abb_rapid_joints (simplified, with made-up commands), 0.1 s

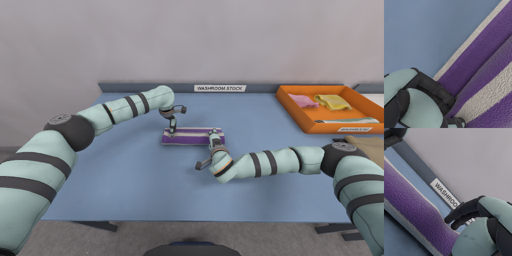R joints 74 46 -85 118 29 -106 137, 547 -88 830, 53 -1 -85, 85 -2 53, 59, tips 13 4 104, 18 76 105, 3 76 105. L joints 90 34 -74 62 111 -96 74, 600 93 830, -53 1 -85, -85 2 53, 13, tips 13 -25 104, 17 -51 106, 3 -50 106. Torso joints 180. Base. Head 0 34. Camera 190 0 1297, 69 0 -72, 0 -100 0
T_ROB_R: MoveAbsJ [74.3,46.2,-85.4,118.3,29.0,-105.6,137.0], v10, fine, tool0;
T_ROB_R: g_MoveTo 58.8;
T_ROB_R: Set_thumb [12.9,4.4,104.1];
T_ROB_R: Set_index [17.8,75.6,105.2];
T_ROB_R: Set_middle [3.0,76.0,104.7];
T_ROB_L: MoveAbsJ [90.0,34.2,-73.9,62.0,111.4,-95.7,74.3], v10, fine, tool0;
T_ROB_L: g_MoveTo 13.0;
T_ROB_L: Set_thumb [12.7,-24.9,104.3];
T_ROB_L: Set_index [17.5,-50.6,105.7];
T_ROB_L: Set_middle [3.4,-50.3,105.5];
Set_torso [180.0];
Set_base [0.0,0.0,0.0];
Set_head [0.0,34.3];

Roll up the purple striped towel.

T_ROB_R: MoveAbsJ [74.3,46.0,-85.6,117.4,28.5,-104.9,136.8], v40, fine, tool0;
T_ROB_R: g_MoveTo 40.6;
T_ROB_R: Set_thumb [12.9,16.4,104.1];
T_ROB_R: Set_index [17.8,63.6,105.2];
T_ROB_R: Set_middle [3.0,64.0,104.7];
T_ROB_L: MoveAbsJ [90.0,34.2,-73.9,61.9,111.4,-95.7,74.2], v10, fine, tool0;
T_ROB_L: g_MoveTo 11.1;
T_ROB_L: Set_thumb [12.7,-26.8,103.9];
T_ROB_L: Set_index [17.5,-50.3,105.6];
T_ROB_L: Set_middle [3.4,-49.9,105.4];
Set_head [0.0,34.2];
